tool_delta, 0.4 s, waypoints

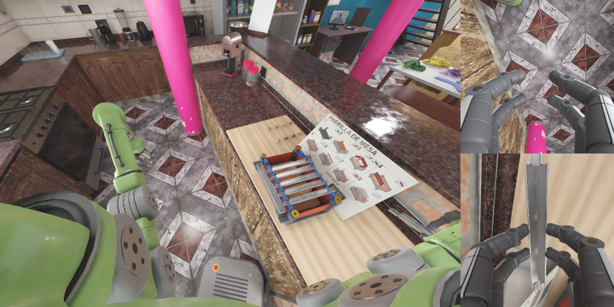R 663 557 102, 13 99 3, -80 12 -59, 17, tips 19 -16 146, 18 18 146, -18 17 146, -18 -16 146. L -388 560 404, 0 100 0, -99 0 -12, 29, tips 19 22 147, 18 -22 147, -18 -22 147, -18 23 146. Base. Camera 1675, 0 78 63, 100 0 0

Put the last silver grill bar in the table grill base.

R344533455514500453486t500527486i500461477m500462478r500537478 L499501501500500500499t500500500i500500500m500500500r500499500 B500500500
